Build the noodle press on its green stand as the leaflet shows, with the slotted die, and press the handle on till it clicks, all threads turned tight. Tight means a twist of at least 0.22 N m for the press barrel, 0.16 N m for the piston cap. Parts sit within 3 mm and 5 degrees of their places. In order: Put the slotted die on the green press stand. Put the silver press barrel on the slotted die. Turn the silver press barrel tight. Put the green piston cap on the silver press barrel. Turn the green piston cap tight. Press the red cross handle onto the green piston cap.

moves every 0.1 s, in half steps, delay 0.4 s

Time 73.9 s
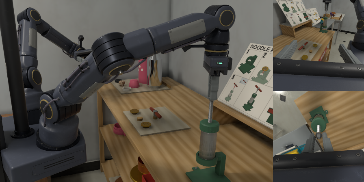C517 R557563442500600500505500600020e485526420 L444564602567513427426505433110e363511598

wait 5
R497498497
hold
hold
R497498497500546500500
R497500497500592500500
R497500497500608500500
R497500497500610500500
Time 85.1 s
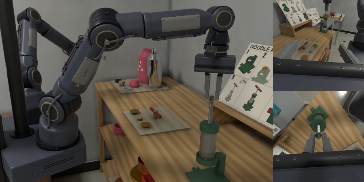C517 R557564442500600500401500512018e479512434 L444564602567513427426505433110e363511598

R497498500500388500500e502512483
R497498500500386500500
R499500498500386500500
R499500498500386500500
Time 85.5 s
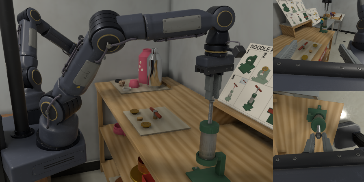C517 R557564442500600500426500433018e480514432 L444564602567513427426505433110e363511598

R497498500500386500500
R497498500502386499500
R497498500500386500500
R499498498500386500500
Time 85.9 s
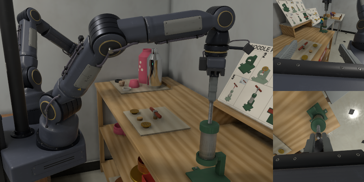C517 R557564442500600500513500401018e480516429 L444564602567513427426505433110e363511598

R500498500500388500500
R497498500500388500500
R497500500500388500500
R497500500500384500500
